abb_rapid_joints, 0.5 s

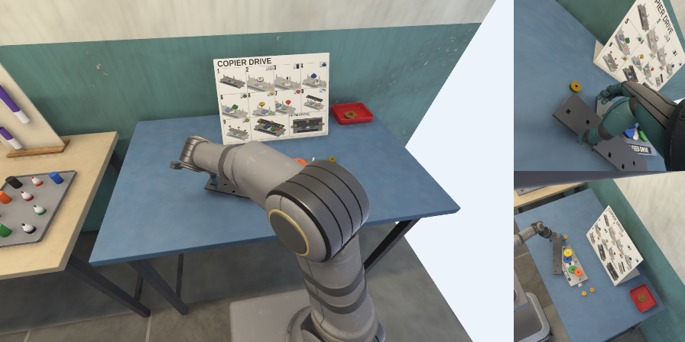R joints -35 17 -3 102 -42 48 82, 496 179 56, 0 0 -100, 91 -42 0, 68, tips 13 -1 105, 20 80 106, 6 80 105. Torso joints 441. Base. Head -9 47. Camera 19 147 573, 68 -11 -73, -16 -99 0
MoveAbsJ [-34.8,16.6,-2.8,102.0,-42.0,47.7,82.3], vmax, fine, tool0;
g_MoveTo 68.3;
Set_thumb [12.8,-1.1,104.6];
Set_index [19.9,79.9,105.6];
Set_middle [5.6,79.7,105.2];
Set_torso [440.8];
Set_base [0.0,0.0,0.0];
Set_head [-9.2,46.6];

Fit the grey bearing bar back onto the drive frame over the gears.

MoveAbsJ [-35.2,17.9,-3.4,103.9,-43.7,44.9,85.2], vmax, fine, tool0;
g_MoveTo 61.5;
Set_thumb [12.8,5.9,105.5];
Set_index [19.9,77.9,105.7];
Set_middle [5.6,75.7,105.2];
Set_base [-0.1,0.1,0.0];
